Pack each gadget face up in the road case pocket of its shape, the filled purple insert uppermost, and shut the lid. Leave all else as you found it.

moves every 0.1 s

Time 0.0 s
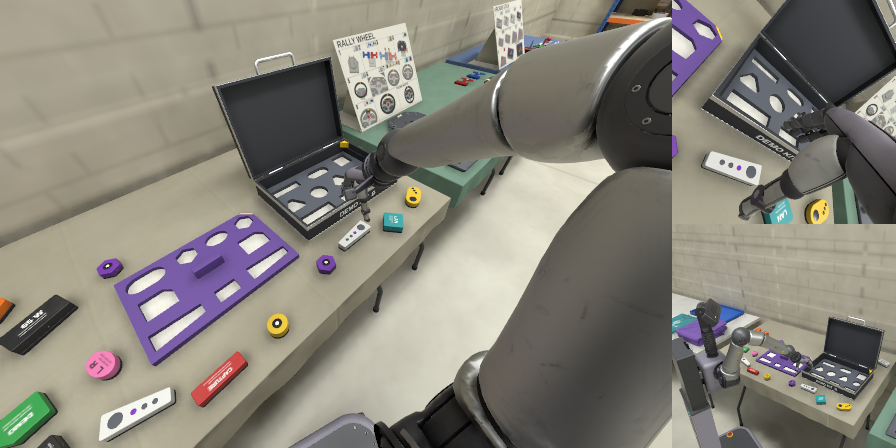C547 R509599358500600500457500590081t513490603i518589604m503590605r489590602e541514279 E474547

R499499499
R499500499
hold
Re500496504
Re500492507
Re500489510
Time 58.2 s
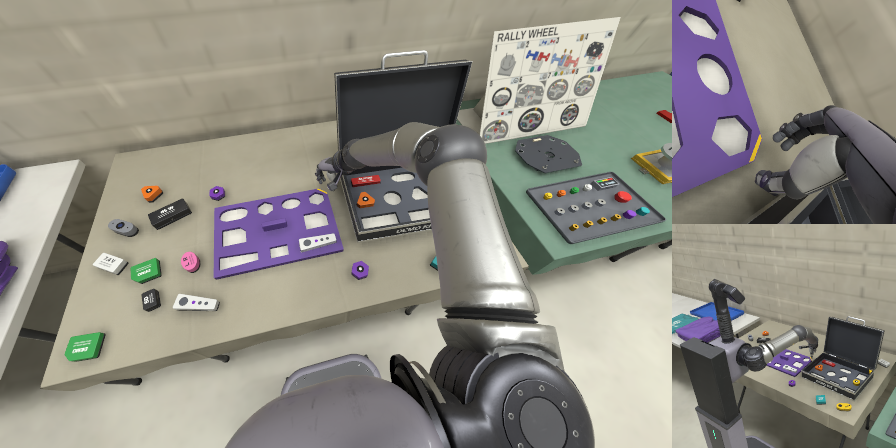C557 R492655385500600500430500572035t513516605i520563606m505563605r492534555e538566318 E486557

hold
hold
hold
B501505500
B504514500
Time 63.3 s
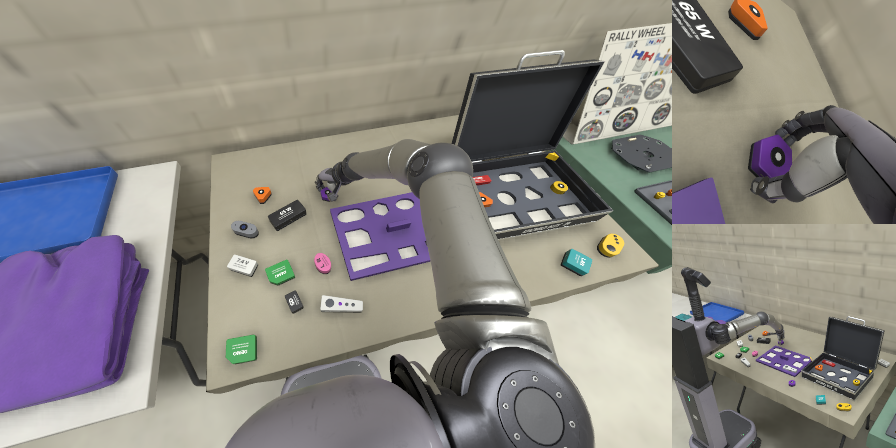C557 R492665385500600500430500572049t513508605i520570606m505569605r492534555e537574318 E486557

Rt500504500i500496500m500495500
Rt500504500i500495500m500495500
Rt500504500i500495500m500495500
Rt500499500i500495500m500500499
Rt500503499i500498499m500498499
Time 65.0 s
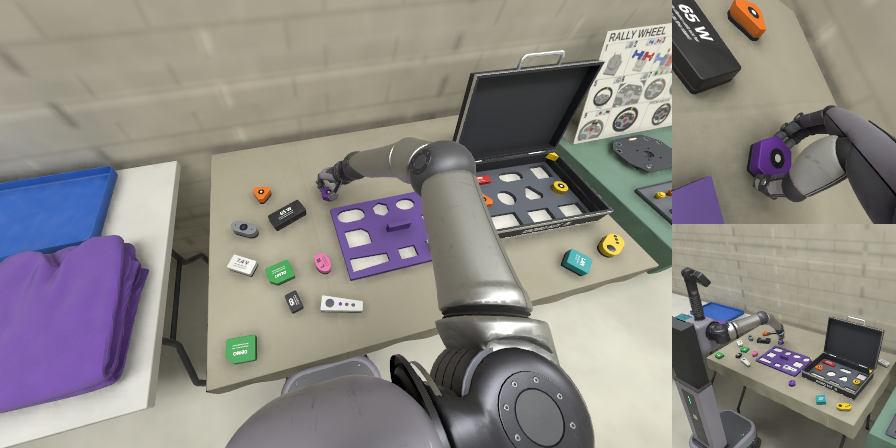C557 R493663384500600500430500572039t513512604i520564605m505563605r492534549e538572318 E486557

R541477484
R559483477
R568490473
R571495471r500501499
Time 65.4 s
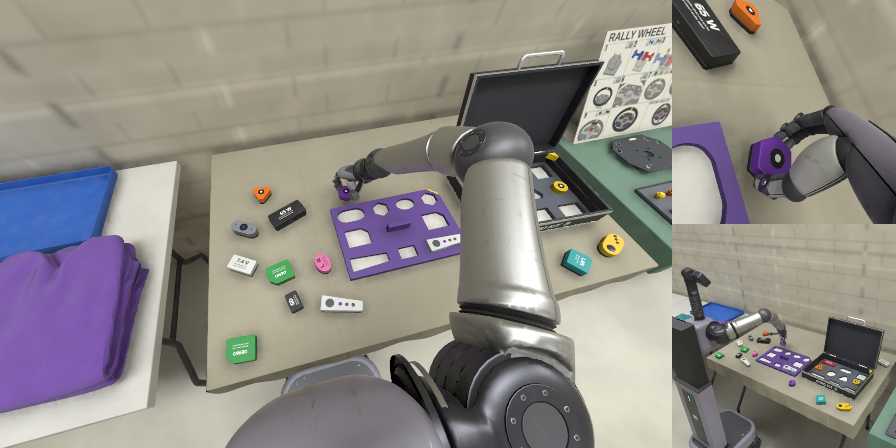C557 R509657379500600500431500572039t513512604i520564605m505563605r492535548e553563315 E486557

R570499471
R560502475
R546505480
R529506487
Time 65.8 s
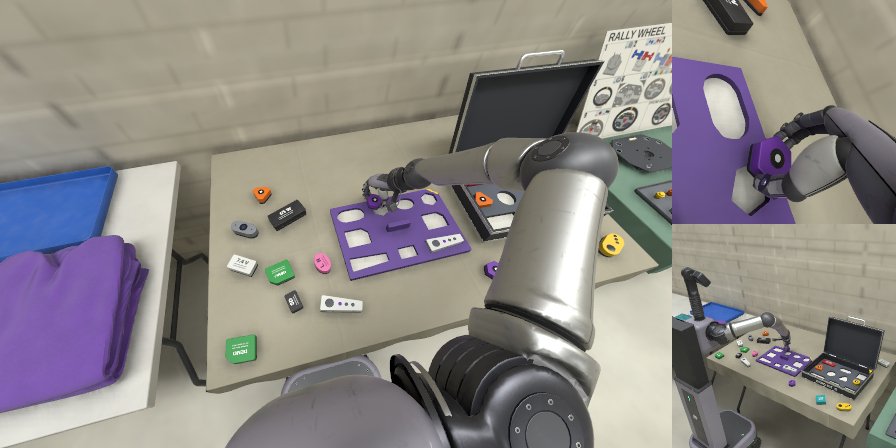C557 R529657370499600500431499572039t513512604i520564605m505563605r492536547e571562307 E486557

R515503493
hold
hold
hold
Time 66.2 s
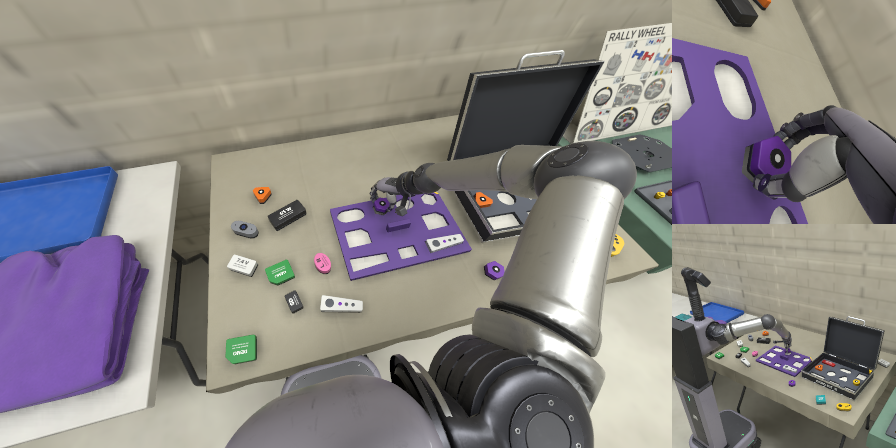C557 R533658369500600500430500572039t513512604i520564605m505563605r492536547e574563305 E486557

hold
hold
R499504501501498499500
R499510502502497499500
R499513501
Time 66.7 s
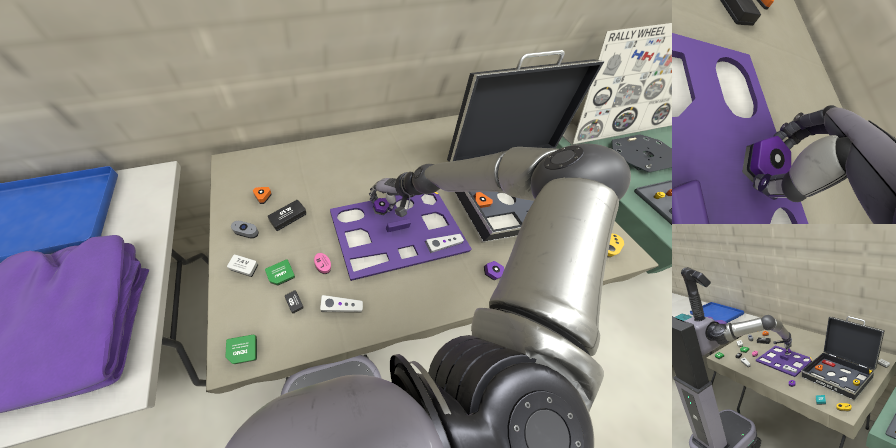C557 R533660369500600501429500571039t513512604i520564605m505563605r492536547e574564306 E486557

R499513500501499499500
R499508500
hold
hold
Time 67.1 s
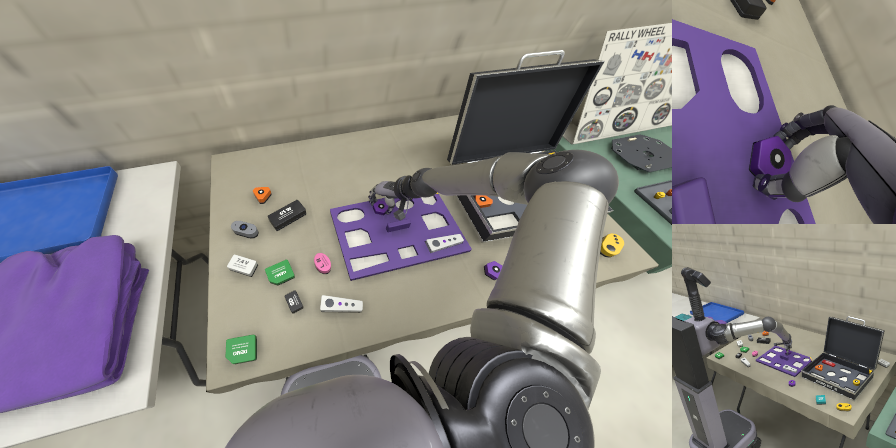C557 R533663370501600501429500570039t513512604i520564605m505563605r492536547e573567306 E486557

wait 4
R500500500
hold
hold
hold
Rt500509499i500496500m500495499
Rt499500500i500499500m500499500
Rt500498500i500502500m500501500
Rt500498500i500503500m500503500
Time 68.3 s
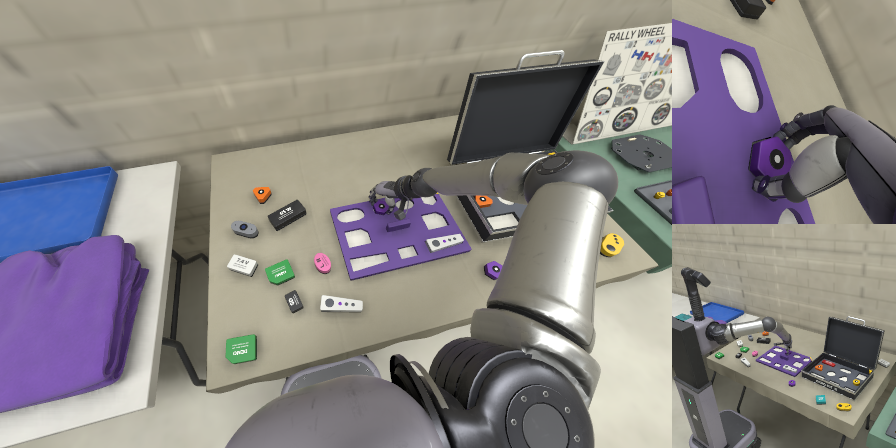C557 R533663370501600502429499570042t512510604i520564605m505564606r492536547e574568306 E486557

Rt500497500i500505500m500504500
Rt500494500i500509500m500509500r500499502
Ri500510500m500510500r500499504
Rt500498500i500509500m500509500r500499504
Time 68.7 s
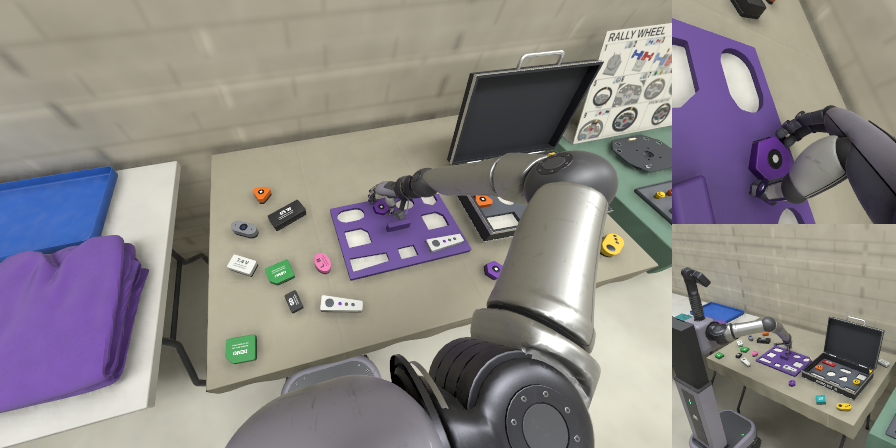C557 R533663370501600502429499570054t512505605i520572606m505571605r492535549e574568306 E486557

Ri500505499m500506499r500499505
R499500499i500499500m501504500r500499504
Rt501503500i500499500m501501500r500499504
Rt501510500i500496501m500494500r500500501
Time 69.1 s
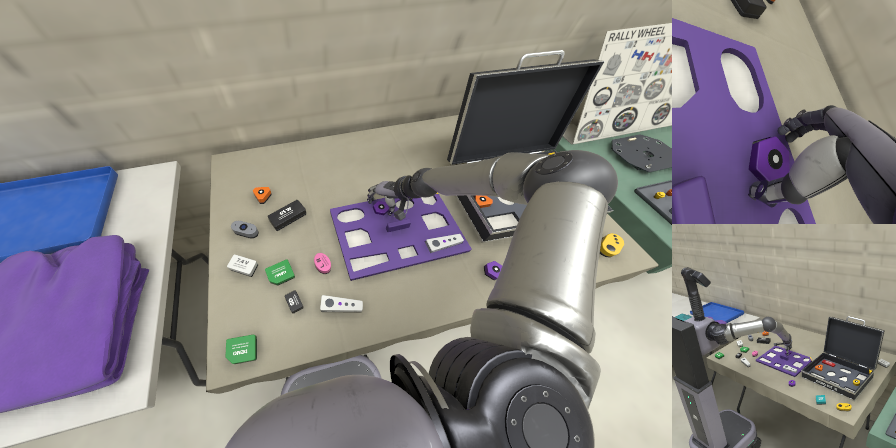C557 R533663370501600501429500570059t512504604i520575605m505577605r492534554e573568306 E486557

Rt501516499i500494500m500490499r500500498
Rt501518498i499492500m500489499
R498494498500498500500t501512499
R494484495500495500500t500508499i500495500m500496500r500500498
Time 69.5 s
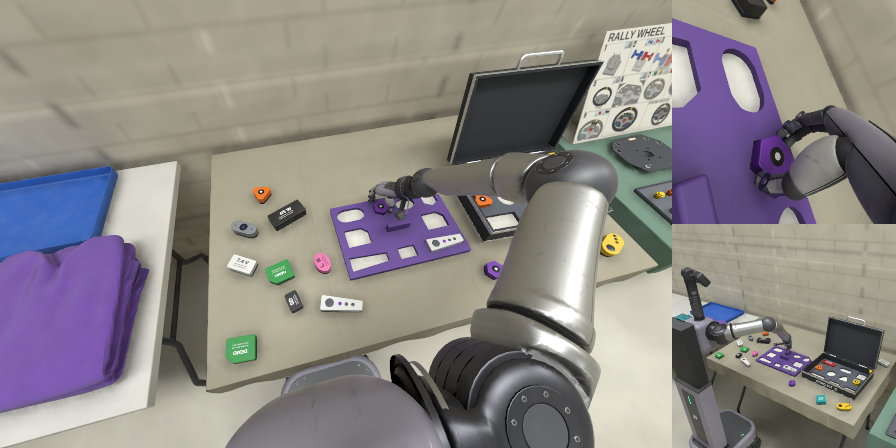C557 R533663370501600501429500570042t513514604i519570605m505567604r492534553e573567307 E486557

R484477486500487500500t500501500i500499500m500498501r500500498
R471477471500476500500t500497500i501502500m500501501
R461484458500467500500r500501500
R455491451500461500500r500501502
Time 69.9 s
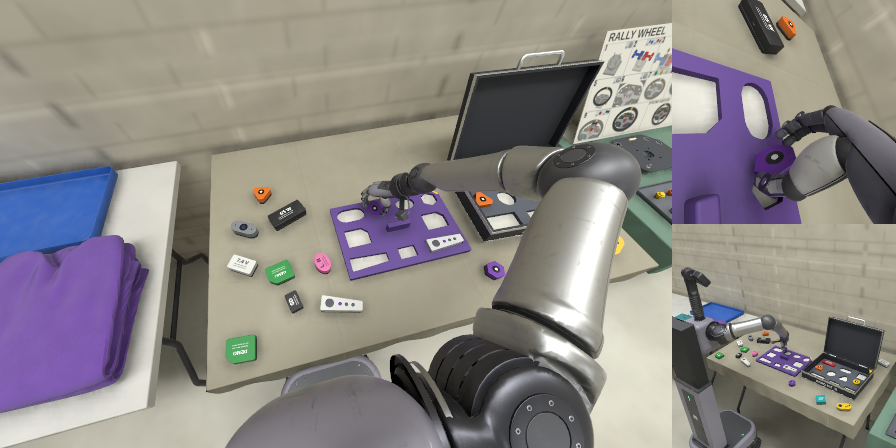C557 R528657364501600502418500557043t513513604i520569605m506569605r492534551e575563304 E486557

R452496449499458500500t500493500i500503500m500504500r500500503
R451498448499457500500t500495500i500501500m500503500r500500504
R451499448499457500500t500494500i500502500m500504500
R451499447499457501500r500500502
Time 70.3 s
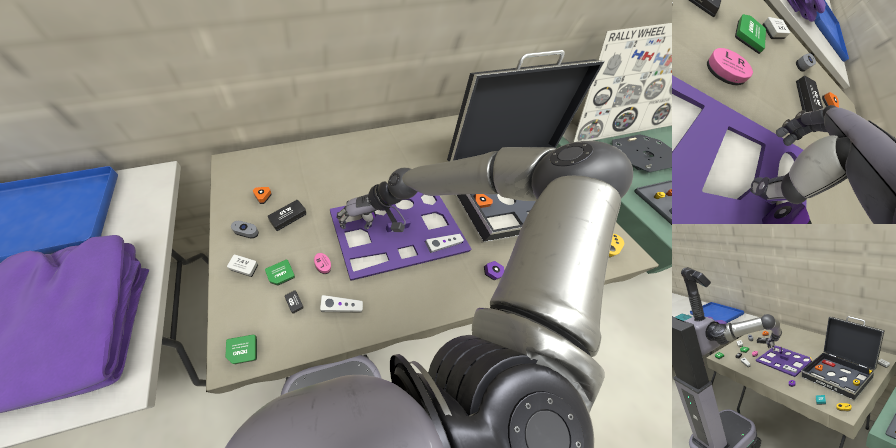C557 R510656346501600501400500508052t513508604i520572606m506572605r492534555e573564306 E486557

R452499447499457500500
R452500448499458500500i500501500
R458502455499463500500
R466505464499471500500
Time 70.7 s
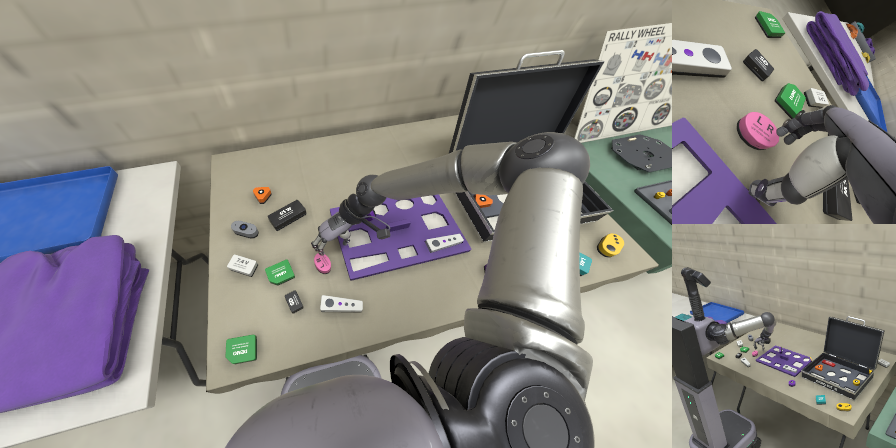C557 R495656329500600501408500461055t513506604i520573606m506573605r492534556e563565311 E486557

R478505476499481500500
R488504487
R495502494500496500500
hold
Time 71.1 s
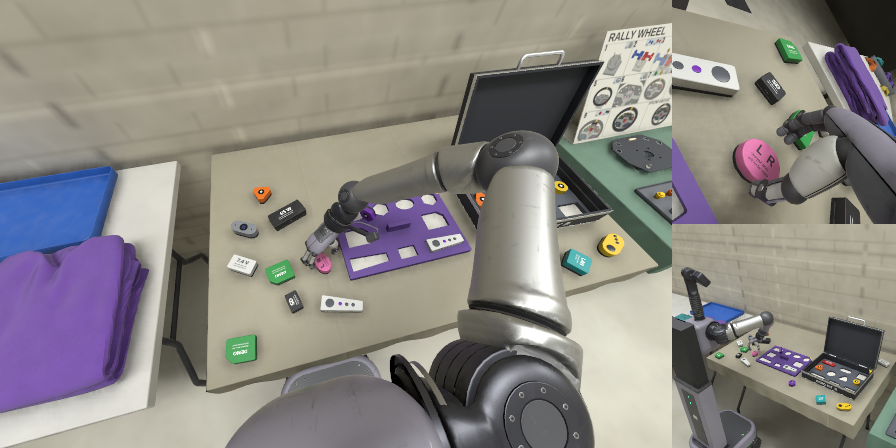C557 R490657324500600500415500447055t513506604i520573606m506573605r492534556e558566314 E486557

R499500499
hold
R499500500t500502500
R499506500500501500500t500506500i500498500m500497500r500500499
R499512500500502500500t500501500i500499500m500499500r499500500
